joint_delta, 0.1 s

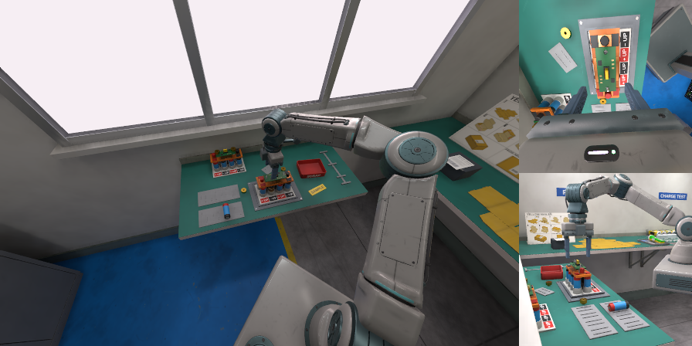R joints -4 59 78 93 -58 77 -49, 421 407 150, -1 1 -100, -67 -74 -1, 70. Torso joints 487. Base. Head 32 50. Camera -11 191 694, 55 34 -76, 53 -85 0

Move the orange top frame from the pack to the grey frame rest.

R523502493512496488500500 B500500500
